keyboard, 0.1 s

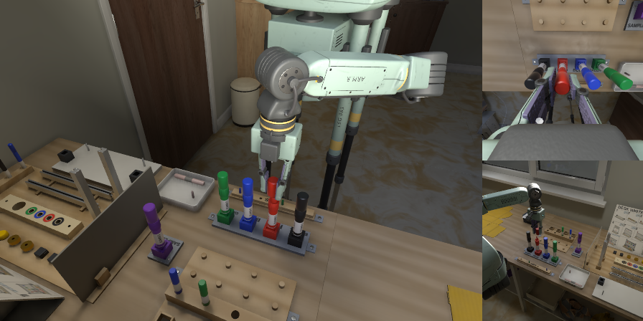R 59 422 447, -1 100 -1, -92 0 38, 23. Base. Camera 1355, -1 62 79, 100 2 0

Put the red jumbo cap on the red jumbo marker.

> d1 f2 w2 x23
